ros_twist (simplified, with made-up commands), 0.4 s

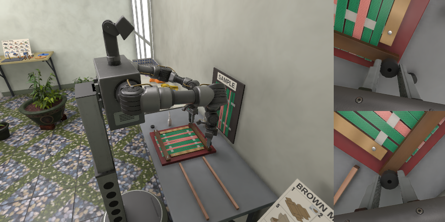R 551 -158 76, 0 0 -100, 71 71 1, 31. L 576 134 75, 0 0 -100, -8 100 0, 31. Base. Camera -61 -970 908, 32 80 -51, 92 -38 -3

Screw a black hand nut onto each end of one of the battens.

right_twist: {linear: {x: -0.005, y: -0.002, z: -0.009}, angular: {x: 0.00, y: 0.00, z: 0.32}}
right_gripper: {position: 0.021}
left_twist: {linear: {x: -0.003, y: 0.000, z: -0.014}, angular: {x: 0.00, y: 0.00, z: 0.82}}
left_gripper: {position: 0.022}
cmd_vel: {linear: {x: 0.000, y: 0.000}, angular: {z: 0.000}}
